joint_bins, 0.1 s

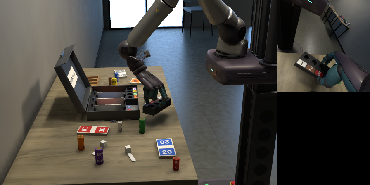R joints -32 49 -25 98 -133 -74 18, 404 165 83, 0 -1 -100, -80 59 0, 47, tips 15 16 124, 24 77 125, 6 78 125, -10 42 59, -22 41 53. Torso joints 758. Base. Camera 529 1523 671, -4 -93 -37, -100 5 -1

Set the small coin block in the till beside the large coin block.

132 124 125 136 143 136 139 84 128 129 128 128 127 128 128 127 128 128 129 127 128 128 127 128 128 128 128
